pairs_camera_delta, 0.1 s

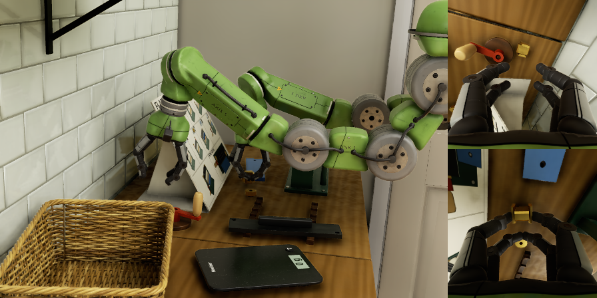R 71 73 1660, -4 96 26, 99 2 11, 26, tips 18 -21 146, 18 21 146, -18 5 141, -18 -5 141. L -151 54 1377, -26 90 34, -97 -23 -11, 43, tips 18 30 147, 18 -29 147, -18 -30 147, -18 29 147. Base. Camera 1442, 5 -96 -26

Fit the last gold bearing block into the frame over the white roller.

R: position x=+0 y=+0 z=+0 grip=-15 thumb thumb_x=+0 thumb_y=+23 thumb_z=-10 index index_x=+0 index_y=-32 index_z=-15 middle middle_x=+0 middle_y=-15 middle_z=-8 ring ring_x=+0 ring_y=+15 ring_z=-8 | L: position x=-4 y=+6 z=-3 rotation rx=-5.1 ry=+0.1 rz=-1.3 grip=+1 thumb thumb_x=+0 thumb_y=+0 thumb_z=+0 index index_x=+0 index_y=+0 index_z=+0 middle middle_x=+0 middle_y=+0 middle_z=+0 ring ring_x=+0 ring_y=+0 ring_z=+0 | base forward=+0 left=+0 turn_left=+0.0
